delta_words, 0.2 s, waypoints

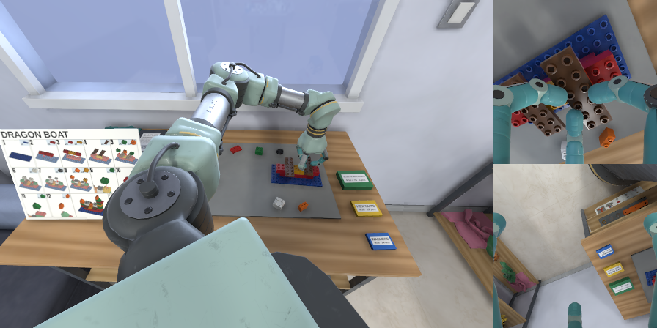R 423 229 -9, 0 100 0, -51 0 86, 142, tips 0 -82 147, 71 41 147, -71 41 147. L 220 535 511, 1 100 1, 99 -1 -10, 22, tips 0 23 133, 15 -9 133, -15 -9 133. Base. Head 59 46. Camera 611, 0 72 69, 100 0 0

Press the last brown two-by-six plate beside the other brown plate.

R right 0 tipaway 0i500500500 L left 1 down 8 tipnear 1 tipright 1 close 15t500493496i493505495m506504496 B500500500 E499500
